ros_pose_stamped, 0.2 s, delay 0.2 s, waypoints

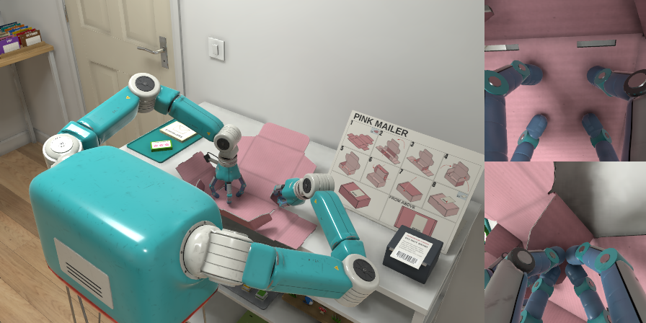R 510 -120 60, 28 69 -67, -83 -18 -53, 6, tips 0 -9 123, 10 0 123, 0 10 123, -16 0 127. L 454 51 15, -1 0 -100, 72 69 -1, 54, tips 0 34 123, 34 0 123, 0 -34 123, -32 0 123. Base. Camera -483 -709 968, 66 50 -56, 61 -80 1
right_pose: {position: {x: 0.5097, y: -0.1203, z: 0.0597}, orientation: {x: -0.765, y: 0.499, z: 0.077, w: 0.400}}
right_gripper: {position: 0.0056}
right_thumb: {thumb_x: 0.0000, thumb_y: -0.0094, thumb_z: 0.1232}
right_index: {index_x: 0.0098, index_y: 0.0000, index_z: 0.1231}
right_middle: {middle_x: 0.0000, middle_y: 0.0096, middle_z: 0.1231}
right_ring: {ring_x: -0.0156, ring_y: 0.0000, ring_z: 0.1267}
left_pose: {position: {x: 0.4539, y: 0.0512, z: 0.0154}, orientation: {x: -0.392, y: -0.920, z: 0.003, w: 0.003}}
left_gripper: {position: 0.0538}
left_thumb: {thumb_x: 0.0000, thumb_y: 0.0336, thumb_z: 0.1234}
left_index: {index_x: 0.0344, index_y: 0.0000, index_z: 0.1233}
left_middle: {middle_x: 0.0000, middle_y: -0.0335, middle_z: 0.1230}
left_ring: {ring_x: -0.0318, ring_y: 0.0000, ring_z: 0.1232}
base: {forward: 0.0000, left: 0.0000, turn_left: 0.000}

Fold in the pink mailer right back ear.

right_pose: {position: {x: 0.4986, y: -0.1129, z: 0.0795}, orientation: {x: -0.766, y: 0.509, z: 0.071, w: 0.386}}
right_gripper: {position: 0.0137}
right_thumb: {thumb_x: 0.0000, thumb_y: -0.0137, thumb_z: 0.1231}
right_index: {index_x: 0.0139, index_y: 0.0000, index_z: 0.1230}
right_middle: {middle_x: 0.0000, middle_y: 0.0138, middle_z: 0.1230}
right_ring: {ring_x: -0.0210, ring_y: 0.0000, ring_z: 0.1254}
left_pose: {position: {x: 0.4521, y: 0.0504, z: 0.0070}, orientation: {x: -0.397, y: -0.918, z: 0.008, w: 0.008}}
left_gripper: {position: 0.0545}
left_thumb: {thumb_x: 0.0000, thumb_y: 0.0335, thumb_z: 0.1235}
left_index: {index_x: 0.0310, index_y: 0.0000, index_z: 0.1233}
left_middle: {middle_x: 0.0000, middle_y: -0.0339, middle_z: 0.1231}
left_ring: {ring_x: -0.0378, ring_y: 0.0000, ring_z: 0.1242}
base: {forward: 0.0007, left: 0.0000, turn_left: 0.000}
